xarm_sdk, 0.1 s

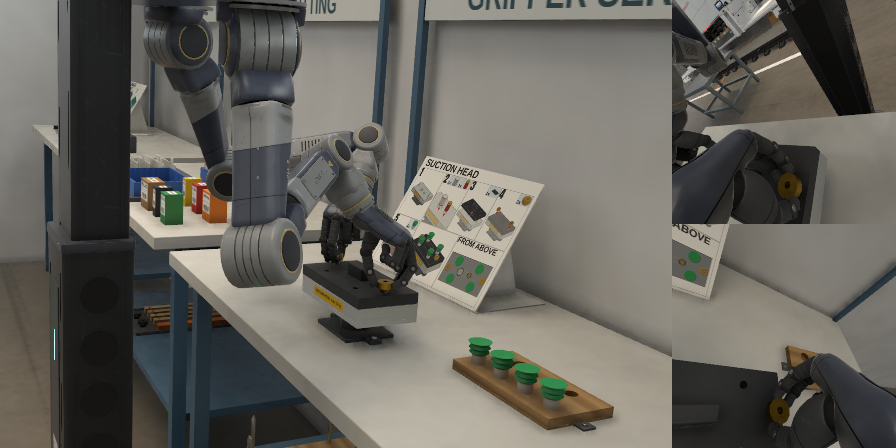R 355 -161 125, 1 0 -100, 87 -50 0, 23, tips 14 25 124, 24 63 126, 6 63 125, -11 43 56, -22 42 51. L 355 36 124, 0 -1 -100, 77 64 0, 23, tips 14 -27 124, 24 -65 126, 6 -63 125, -10 -43 56, -22 -42 51. Base. Camera -358 -1336 514, 45 87 -21, 89 -45 6
right.set_servo_cartesian([355.0, -160.9, 125.2, 179.9, -0.4, 60.2])
right.set_gripper_position(201)
right.move_thumb(13.7, 25.2, 123.9)
right.move_index(23.9, 63.4, 125.9)
right.move_middle(6.1, 62.5, 125.2)
right.move_ring(-10.5, 43.1, 56.2)
right.move_little(-22.0, 41.5, 50.7)
left.set_servo_cartesian([355.5, 35.5, 124.3, -179.9, 0.3, 129.9])
left.set_gripper_position(199)
left.move_thumb(13.7, -26.7, 124.2)
left.move_index(23.7, -65.3, 125.6)
left.move_middle(5.5, -63.1, 125.2)
left.move_ring(-10.1, -43.2, 55.7)
left.move_little(-21.9, -41.8, 50.7)
base.move(0.0, 0.0, 0.0)

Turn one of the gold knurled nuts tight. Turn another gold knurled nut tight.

right.set_servo_cartesian([353.6, -158.1, 124.7, 180.2, 0.0, 62.2])
right.set_gripper_position(244)
right.move_thumb(14.7, 22.2, 123.9)
right.move_index(23.9, 66.4, 125.9)
right.move_middle(6.1, 65.5, 125.2)
right.move_ring(-10.7, 43.3, 56.1)
right.move_little(-21.2, 40.8, 51.3)
left.set_servo_cartesian([355.4, 37.9, 123.9, -180.1, -0.2, 131.9])
left.set_gripper_position(242)
left.move_thumb(13.7, -23.6, 124.2)
left.move_index(23.7, -68.3, 125.6)
left.move_middle(5.5, -66.1, 125.2)
left.move_ring(-10.2, -43.5, 55.6)
left.move_little(-21.5, -41.8, 50.6)
